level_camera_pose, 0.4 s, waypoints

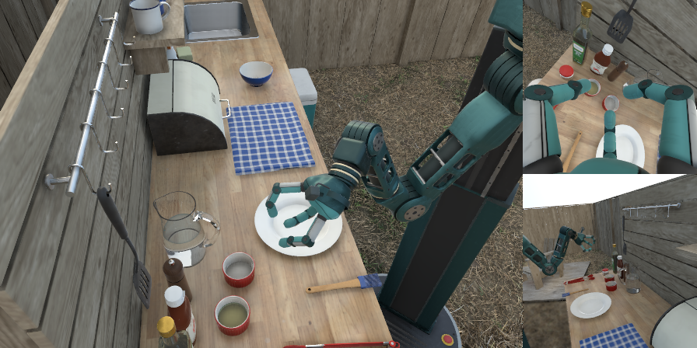R 32 650 507, -77 62 -16, -19 1 98, 50, tips 0 -40 148, 26 15 137, -26 15 137. Camera 996, 0 70 71, 100 1 0
R508663377423562484481501598050t500500500i500500500m500500500

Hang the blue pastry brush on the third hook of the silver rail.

R524678383440579488481501598030t500511493i489494495m510494495
